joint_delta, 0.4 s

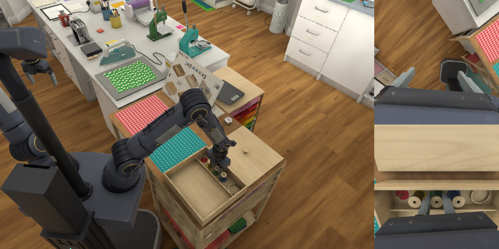R joints 61 33 -5 103 -11 26 -15, 243 -551 35, 0 0 -100, -65 -76 0, 28. L joints 5 14 -3 87 -20 76 -4, 460 353 330, 0 0 -100, 0 -100 0, 110. Torso joints 575. Base. Camera -479 -494 1156, 66 9 -74, 12 -99 0

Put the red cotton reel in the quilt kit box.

R495469499508503523498514 L500500500500500500500500 B500500500
